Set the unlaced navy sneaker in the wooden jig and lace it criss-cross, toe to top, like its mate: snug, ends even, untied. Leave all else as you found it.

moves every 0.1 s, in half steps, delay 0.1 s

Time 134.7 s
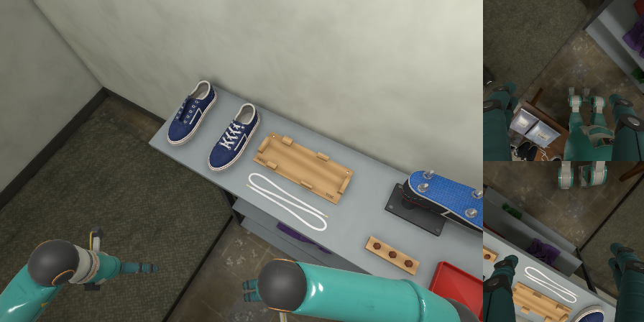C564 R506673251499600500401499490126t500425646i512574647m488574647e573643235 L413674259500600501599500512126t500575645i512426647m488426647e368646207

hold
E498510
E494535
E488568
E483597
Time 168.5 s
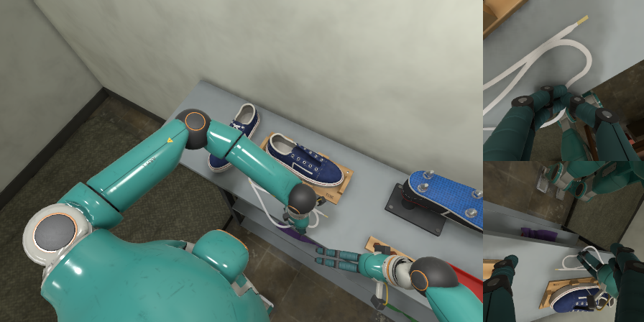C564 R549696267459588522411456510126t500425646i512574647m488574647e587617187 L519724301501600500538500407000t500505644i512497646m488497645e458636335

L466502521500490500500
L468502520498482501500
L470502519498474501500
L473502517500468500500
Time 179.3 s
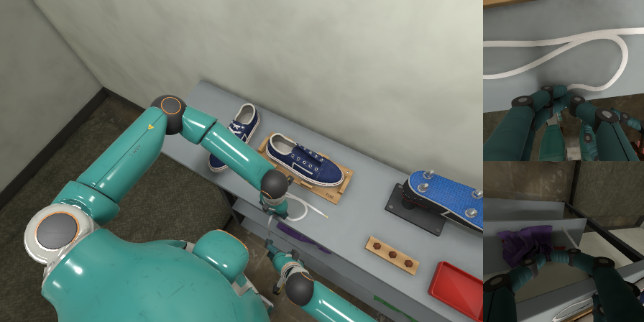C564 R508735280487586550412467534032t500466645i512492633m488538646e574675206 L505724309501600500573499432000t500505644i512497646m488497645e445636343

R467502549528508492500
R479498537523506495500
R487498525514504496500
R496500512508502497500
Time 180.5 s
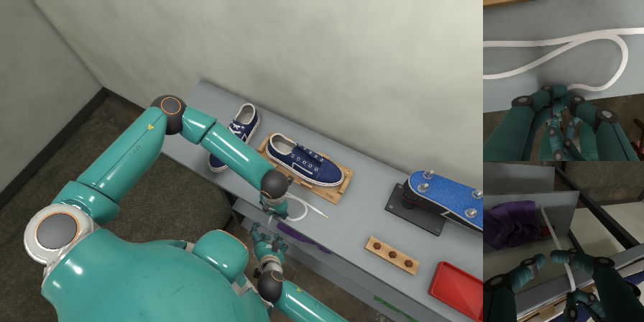C564 R500736293497573569412466533032t500466645i512492633m488538646e561689208 L505724309501600500573499432000t500505644i512497646m488497645e445636343

hold
hold
R499502510498498497500
R496502519495496496500
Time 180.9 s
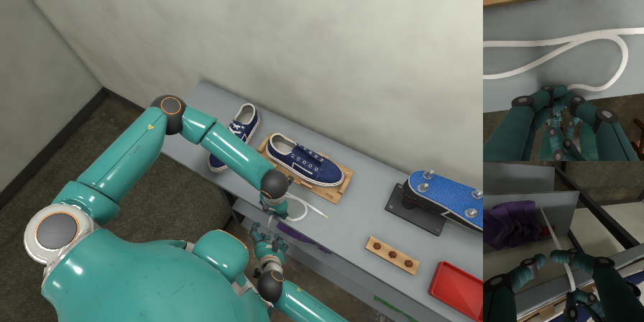C564 R500736293497573568411467532032t500466645i512492633m488538646e561689209 L505724309501600500573499432000t500505644i512497646m488497645e445636343

R492502529495496496500
R493502533497496495500e496496545
R492502531
R491502527
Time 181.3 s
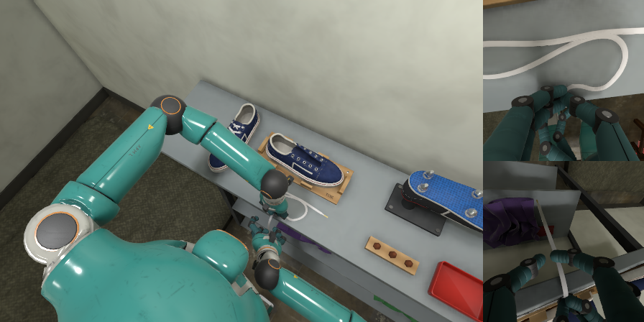C564 R499737300498575567410470531032t500466645i512492633m488538646e560689218 L505724309501600500573499432000t500505644i512497646m488497645e445635343

R493504519
R494500513
R498500508
hold
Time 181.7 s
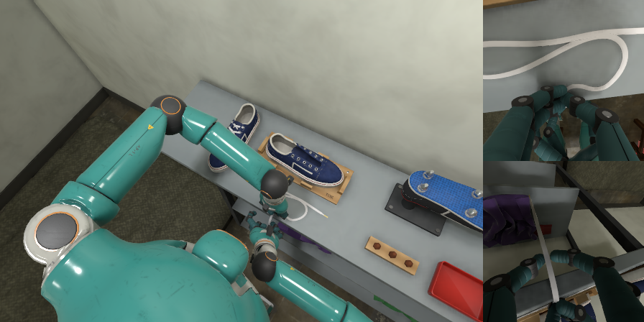C564 R497737303498575566410470531032t500466645i512492633m488538646e558689220 L505724309501600500573499432000t500505644i512497646m488497645e445635343

hold
hold
hold
hold
hold
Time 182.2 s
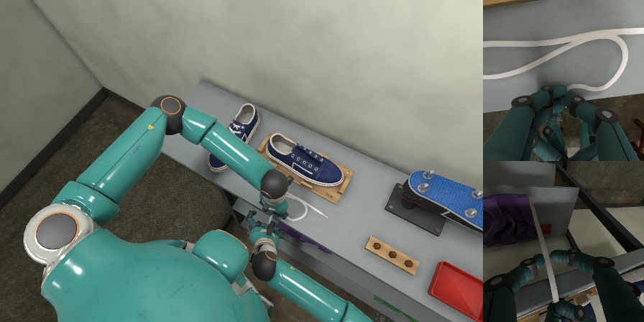C564 R497737303498575566410470531032t500466645i512492633m488538646e558689220 L505724309501600500573499432000t500504644i512497646m488497645e445635343

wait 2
Rt500504501
hold
Rt500504501
Rt500505500
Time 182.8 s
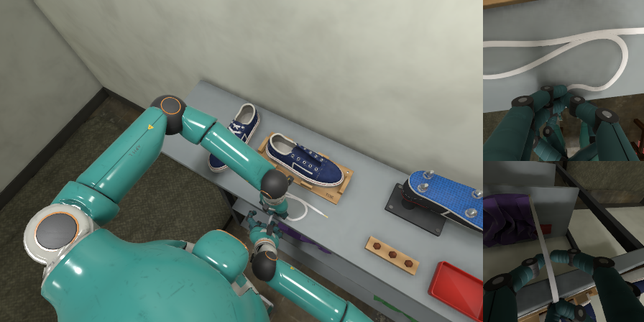C564 R497737303498575566410470531029t500469646i512492633m488538646e558689220 L505724309501600500573499432000t500504644i512497646m488497645e445635343

Rt500505500
Rt500506500
Rt500505500
Rt500506500
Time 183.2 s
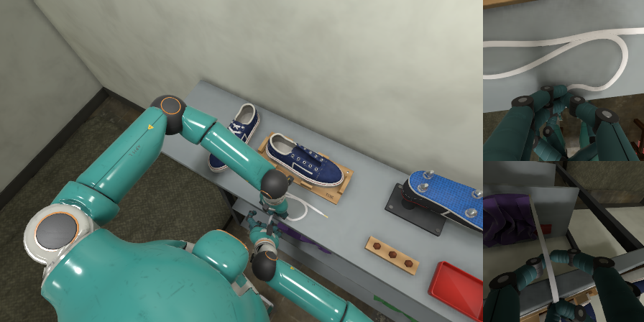C564 R497737303498575566410470531023t500475646i512492633m488538646e558689220 L505724309501600500573499432000t500504644i512497646m488497645e445635343

Rt500506500
Rt500506499
Rt500506499
hold
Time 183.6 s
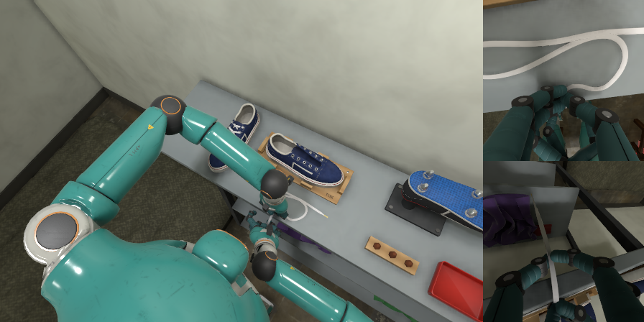C564 R497737303498575566410470531017t500480646i512492633m488538646e558689220 L505724309501600500573499432000t500504644i512497646m488497645e445635343

hold
Rt500501500
hold
R503496493
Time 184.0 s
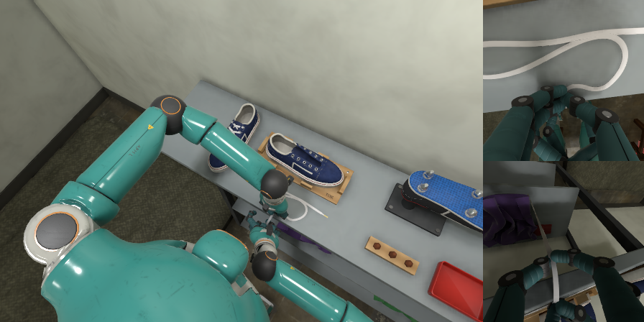C564 R497737303498575566410470531015t500483646i512492633m488538646e558689220 L505724309501600500573499432000t500504644i512497646m488497645e445635343

R505490485
R506486480
R506486480
R505492485
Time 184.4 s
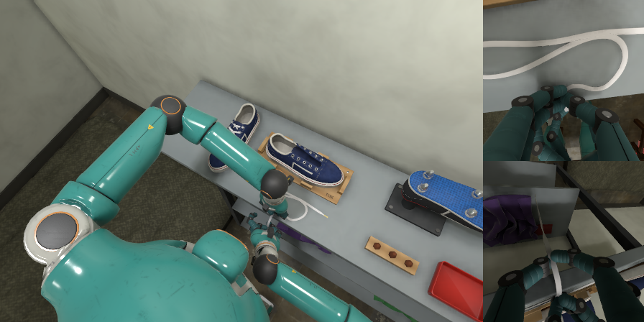C564 R498735300498575567410470531015t500483646i512492633m488538646e560689218 L505724309501600500573499432000t500504644i512497646m488497645e445635343

hold
hold
hold
hold
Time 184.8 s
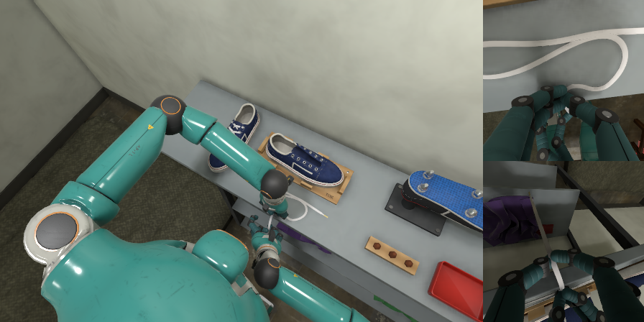C564 R499734298498575566410470531015t500483646i512492633m488538646e560688217 L505724309501600500573499432000t500504644i512497646m488497645e445635343

hold
hold
hold
hold
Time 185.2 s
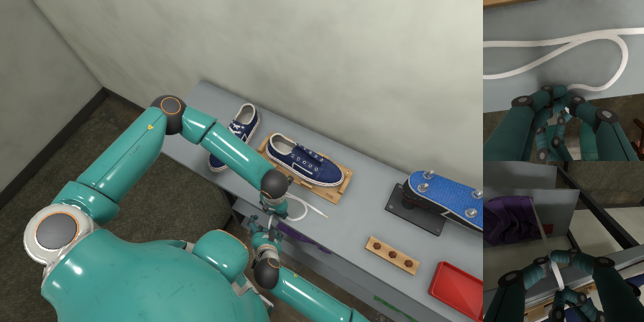C564 R499734298498575566410470531015t500483646i512492633m488538646e560688217 L505724309501600500573499432000t500504644i512497646m488497645e445635343

hold
hold
hold
hold
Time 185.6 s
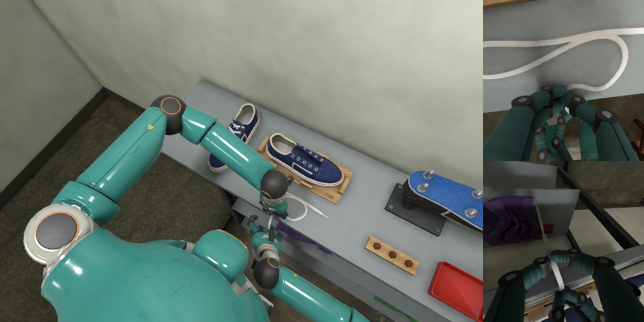C564 R499734299498575566410470531015t500483646i512492633m488538646e560688217 L505724309501600500573499432000t500504644i512497646m488497645e445635343

hold
hold
hold
hold
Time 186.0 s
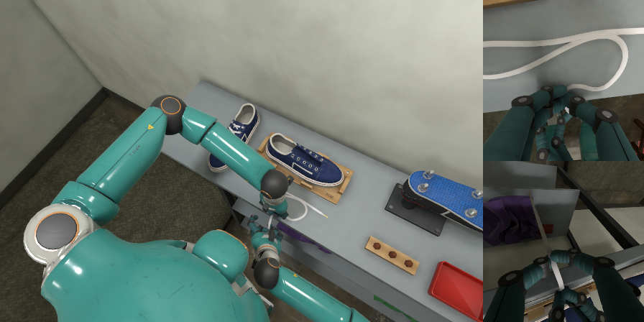C564 R499734299498575566410470531015t500483646i512492633m488538646e560688217 L505724309501600500573499432000t500504644i512497646m488497645e445635343

hold
hold
hold
hold
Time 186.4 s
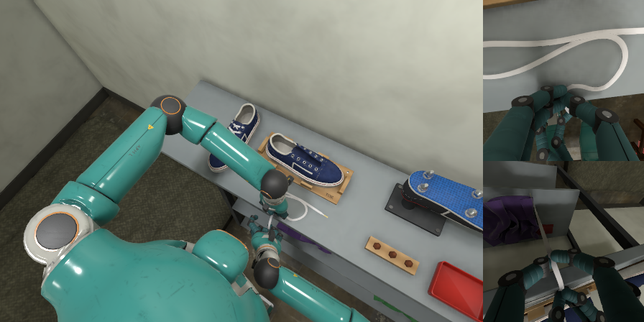C564 R499734299498575566410470531015t500483646i512492633m488538646e560688217 L505724309501600500573499432000t500504644i512497646m488497645e445635343

hold
Lt500499499i500500499m500500499
Lt500506501i500494501m500494501
Lt500510501i500490501m500490501
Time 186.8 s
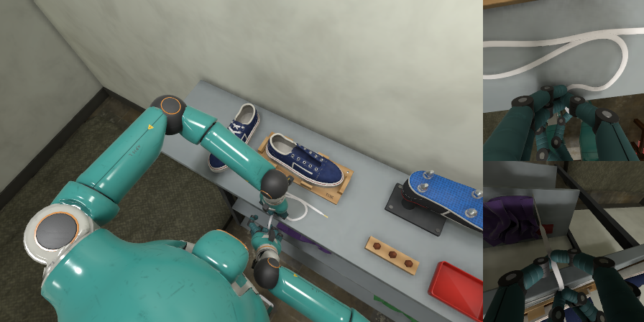C564 R499734299498575566410470531015t500483646i512492633m488538646e560688217 L505724309501600500573499432000t500505644i512496645m488496645e445636343

L500502500i500490501m500490501
Lt500509501i500491501m500491501
Lt500507501i500493501m500493501
Lt500506502i500494502m500494502
